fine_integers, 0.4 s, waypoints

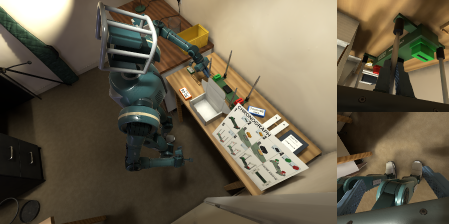R 203 -210 625, 12 43 -90, 12 -90 -41, 104. L 441 282 951, 49 -42 -76, 65 76 0, 10. Base. Camera 260 -511 1896, -11 47 -87, 99 -1 -13
20259,-21014,62524,-26953,-1335,-1976,10400,44070,28245,95124,8478,23131,-3116,1045,0,0,0

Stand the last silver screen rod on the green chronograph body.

20263,-21009,62524,-26954,-1334,-1975,10400,44083,28287,93046,8479,23138,-3111,29,-60,-2,4
